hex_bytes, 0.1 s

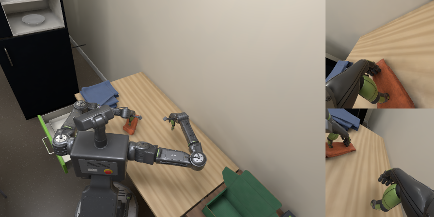R 234 1227 1022, 0 100 -1, -15 1 99, 57, tips 15 10 125, 21 83 125, 4 83 125, -12 84 121, -27 86 109. L -60 1359 1133, 0 100 1, -21 1 -98, 67, tips 15 -6 125, 21 -88 126, 4 -88 125, -12 -88 122, -26 -86 110. Base. Camera 2217, 10 72 69, 99 -14 0

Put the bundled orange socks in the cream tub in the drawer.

8008008008008008006738008008008008008008008008008008008008008008007FB80180F8008008004CA800800800800800800800800800800800800800800800800800800
